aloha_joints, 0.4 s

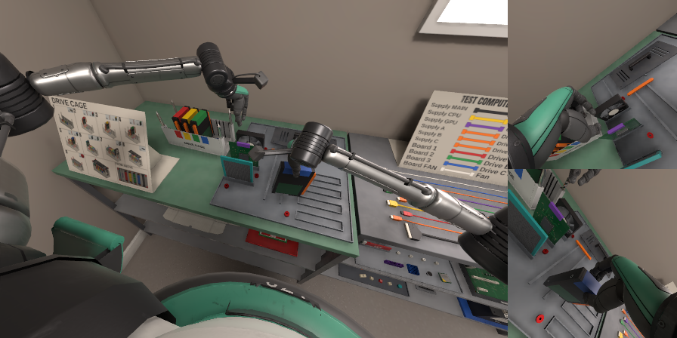R joints 61 26 -74 116 27 -95 60, 434 -2 170, 6 -17 -98, 97 23 2, 21, tips 16 29 124, 24 65 125, 5 65 125, -10 42 56, -22 42 51. L joints 98 56 -98 106 62 -64 58, 543 203 235, 0 0 -100, -100 0 0, 9, tips 15 -30 124, 15 -63 125, 6 -44 75, -10 -40 66, -21 -39 59. Torso joints 360. Base. Head 17 49. Camera 88 22 563, 61 19 -77, 28 -96 -1
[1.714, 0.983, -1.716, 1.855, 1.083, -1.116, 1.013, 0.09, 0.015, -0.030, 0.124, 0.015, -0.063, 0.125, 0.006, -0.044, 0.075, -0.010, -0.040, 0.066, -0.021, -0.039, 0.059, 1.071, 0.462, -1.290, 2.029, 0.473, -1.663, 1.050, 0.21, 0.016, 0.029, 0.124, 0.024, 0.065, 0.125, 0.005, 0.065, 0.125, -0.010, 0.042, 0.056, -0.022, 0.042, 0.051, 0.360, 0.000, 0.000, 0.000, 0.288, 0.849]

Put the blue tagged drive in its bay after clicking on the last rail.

[1.715, 0.985, -1.715, 1.858, 1.083, -1.117, 1.014, 0.09, 0.015, -0.030, 0.124, 0.015, -0.063, 0.125, 0.006, -0.043, 0.075, -0.010, -0.040, 0.066, -0.021, -0.039, 0.059, 1.060, 0.413, -1.269, 1.984, 0.444, -1.818, 1.197, 0.06, 0.018, 0.052, 0.116, 0.022, 0.053, 0.122, 0.006, 0.054, 0.120, -0.010, 0.042, 0.056, -0.021, 0.042, 0.051, 0.360, 0.000, 0.000, 0.000, 0.287, 0.847]
